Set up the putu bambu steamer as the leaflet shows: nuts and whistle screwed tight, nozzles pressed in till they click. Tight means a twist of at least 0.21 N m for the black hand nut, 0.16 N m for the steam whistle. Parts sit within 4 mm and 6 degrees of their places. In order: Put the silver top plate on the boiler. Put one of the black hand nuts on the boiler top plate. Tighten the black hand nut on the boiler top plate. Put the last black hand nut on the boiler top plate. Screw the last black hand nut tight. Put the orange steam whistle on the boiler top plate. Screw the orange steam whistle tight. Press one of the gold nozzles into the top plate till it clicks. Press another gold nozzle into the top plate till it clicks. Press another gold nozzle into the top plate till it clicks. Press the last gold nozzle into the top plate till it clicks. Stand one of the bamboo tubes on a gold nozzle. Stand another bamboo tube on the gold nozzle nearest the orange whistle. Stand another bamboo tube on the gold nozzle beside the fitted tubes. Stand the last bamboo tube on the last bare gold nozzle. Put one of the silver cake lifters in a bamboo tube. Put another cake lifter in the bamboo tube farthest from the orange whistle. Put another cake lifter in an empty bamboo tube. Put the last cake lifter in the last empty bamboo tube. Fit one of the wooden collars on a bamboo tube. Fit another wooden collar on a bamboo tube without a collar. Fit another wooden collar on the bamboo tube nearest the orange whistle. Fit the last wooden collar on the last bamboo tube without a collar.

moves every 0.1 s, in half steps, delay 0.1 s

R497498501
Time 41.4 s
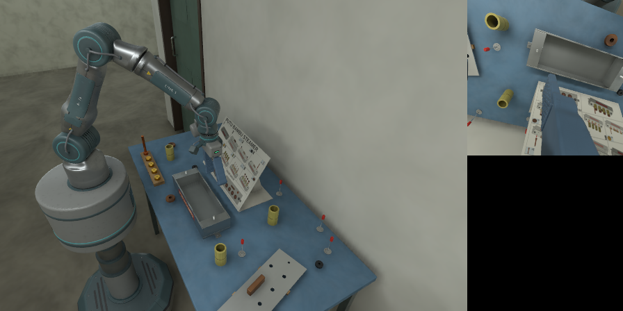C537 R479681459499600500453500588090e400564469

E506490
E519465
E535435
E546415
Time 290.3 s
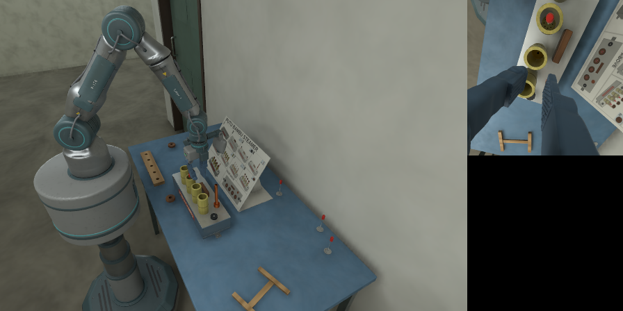C537 R470701475500600500585500553026e420554474

B513438501
B514435500
B514432500
B514430501
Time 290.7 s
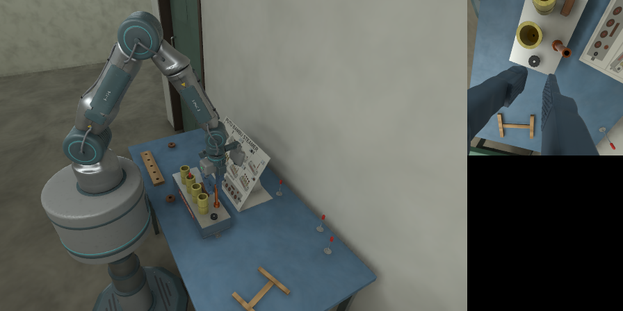C537 R488701454500600500584500554026e437554454

B515429501
B515429500
B515430500
B514432501
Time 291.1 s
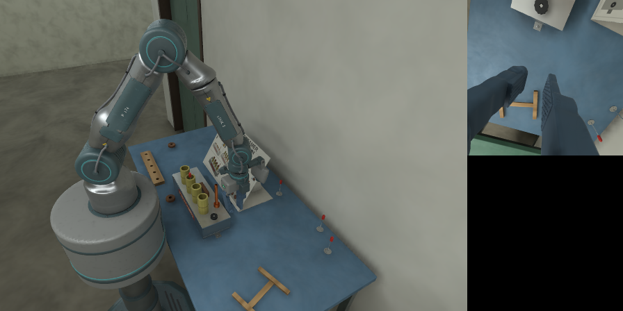C537 R508701430500600500584500554026e456554430

B514434501
B513438501
B512442500
B511447500
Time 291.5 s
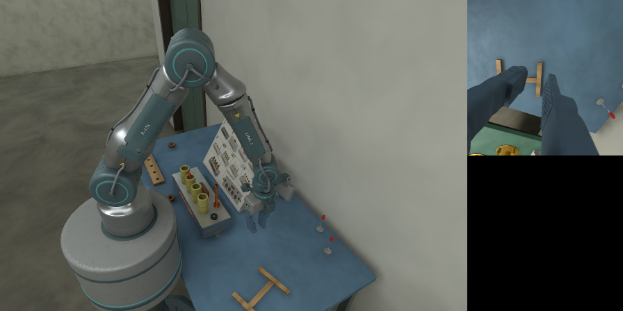C537 R526701409500600501584500554026e475554408

B510453500
B508459501
B507466501
B506473500
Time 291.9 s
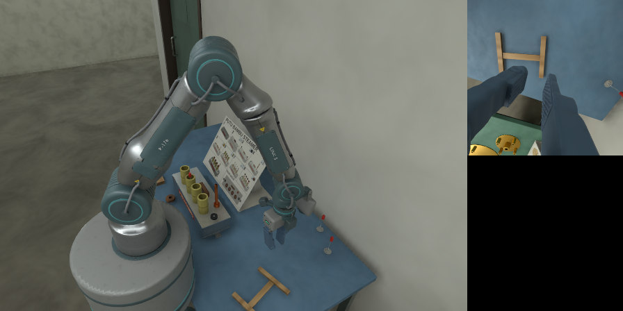C537 R538701394500600500584500554026e488554392

B504481500
B502489500
hold
hold
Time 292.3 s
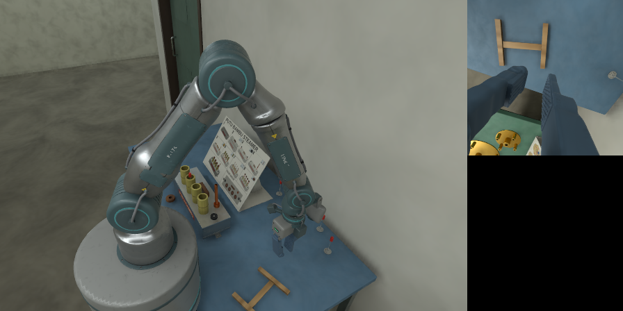C537 R543701388500600501584500554026e494554385

hold
hold
R500498504500492500500
R499498516500482500500
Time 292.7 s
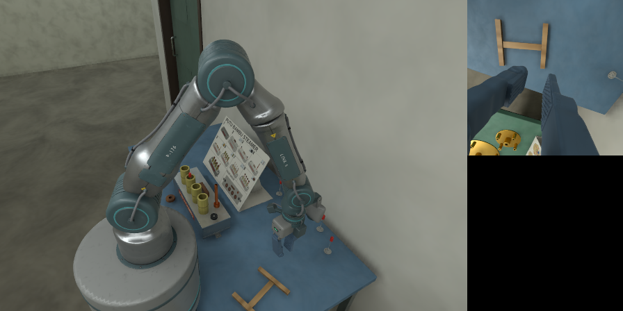C537 R543701389500600500584500554026e494554385

R499498531500468500500
R501498543500454500500
R505496554500440500500
R505496562500430500500
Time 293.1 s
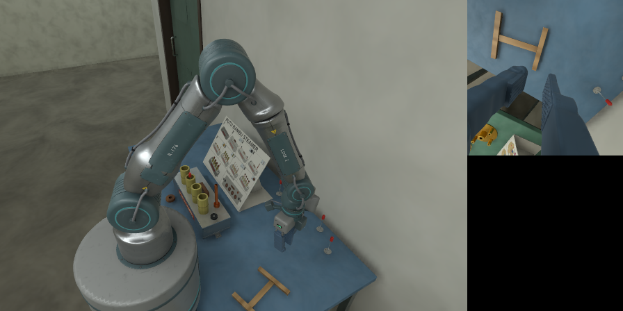C537 R544701396500600500566500575026e494554388

R504498565500426500500
R504498564501426497500
R504498565501428497500
R503498565500428500500
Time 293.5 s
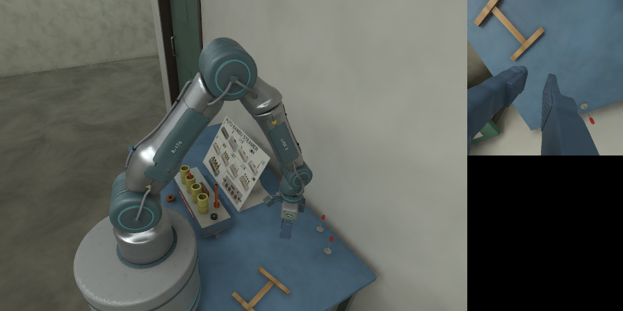C537 R545701409501600500516500599026e495556395

R504498566500426500500
R506498564502426500500
R505496564502426500500
R505496563500426500500
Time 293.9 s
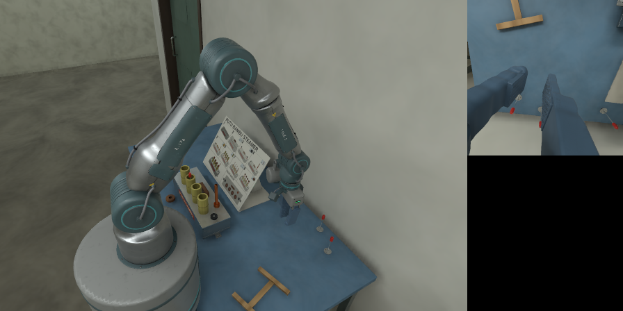C537 R547701423500600500462500593026e495558403

R506498565500428500500
R505498564500428500500
R505498563500426500500
R505498564502426499500
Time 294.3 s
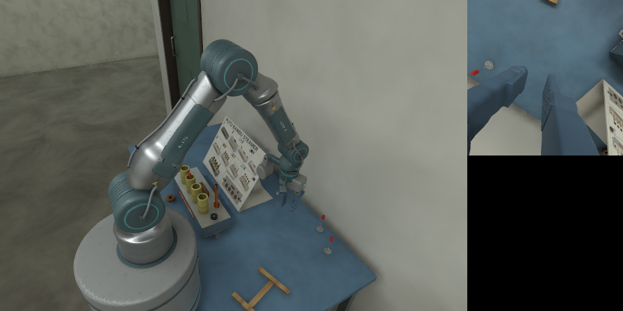C537 R548701437500600499419500559026e496560410

R504498563502426499500
R506496563500426500500
R506498563500426500500
R505498564500428500500
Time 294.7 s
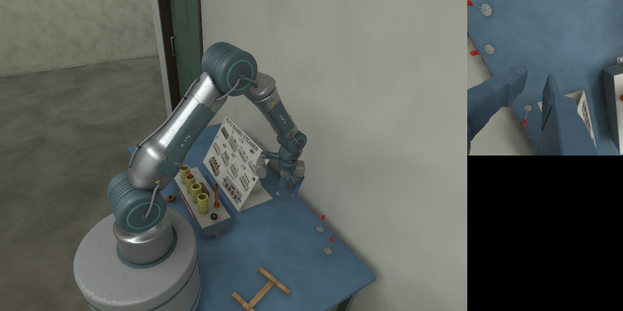C537 R550701451500600499400500507026e496563417

R504496562502428500500
R504496563502426500500
R506498562500426500500
R505500563500426500500
